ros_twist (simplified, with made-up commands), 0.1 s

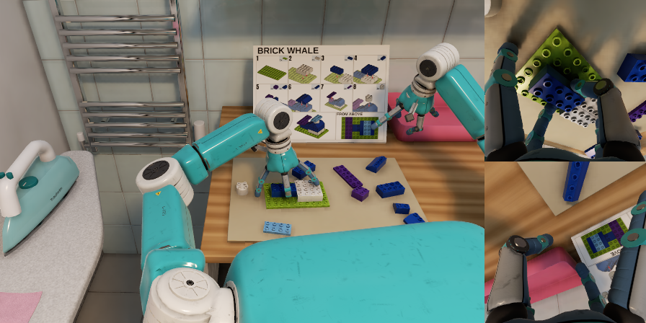R 603 -322 136, 35 -2 -94, 93 13 34, 46, tips 0 -29 124, 96 0 109, 0 30 123, -93 0 112. L 496 24 34, -4 -19 -98, 100 -8 -2, 27, tips 0 18 123, 76 0 122, 0 -22 123, -76 0 122. Base. Camera -261 229 667, 81 -10 -58, -13 -99 -1

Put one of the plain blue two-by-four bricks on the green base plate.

right_twist: {linear: {x: 0.000, y: 0.000, z: 0.000}, angular: {x: 0.00, y: 0.00, z: 0.00}}
right_gripper: {position: 0.046}
right_thumb: {thumb_x: 0.000, thumb_y: 0.000, thumb_z: 0.000}
right_index: {index_x: 0.000, index_y: 0.000, index_z: 0.000}
right_middle: {middle_x: 0.000, middle_y: 0.000, middle_z: 0.000}
right_ring: {ring_x: 0.000, ring_y: 0.000, ring_z: 0.000}
left_twist: {linear: {x: 0.000, y: 0.000, z: 0.000}, angular: {x: 0.00, y: 0.00, z: 0.00}}
left_gripper: {position: 0.025}
left_thumb: {thumb_x: 0.000, thumb_y: 0.095, thumb_z: 0.037}
left_index: {index_x: 0.000, index_y: 0.000, index_z: 0.000}
left_middle: {middle_x: 0.000, middle_y: -0.143, middle_z: 0.053}
left_ring: {ring_x: 0.000, ring_y: 0.000, ring_z: 0.000}
cmd_vel: {linear: {x: 0.000, y: 0.000}, angular: {z: 0.00}}
